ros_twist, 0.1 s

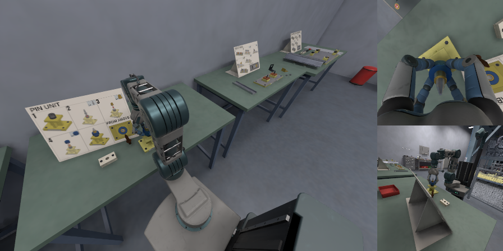R 475 -85 111, 0 0 -100, 100 1 0, 43, tips 0 -31 157, 31 0 157, 0 31 157, -31 0 157. Base. Camera -5 104 627, 47 -51 -72, -74 -68 0

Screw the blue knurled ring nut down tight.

twist: {linear: {x: 0.000, y: 0.000, z: 0.000}, angular: {x: 0.00, y: 0.00, z: -1.13}}
gripper: {position: 0.028}
thumb: {thumb_x: 0.000, thumb_y: 0.000, thumb_z: 0.000}
index: {index_x: 0.000, index_y: 0.000, index_z: 0.000}
middle: {middle_x: 0.000, middle_y: 0.000, middle_z: 0.000}
ring: {ring_x: 0.000, ring_y: 0.000, ring_z: 0.000}
cmd_vel: {linear: {x: 0.000, y: 0.000}, angular: {z: 0.00}}
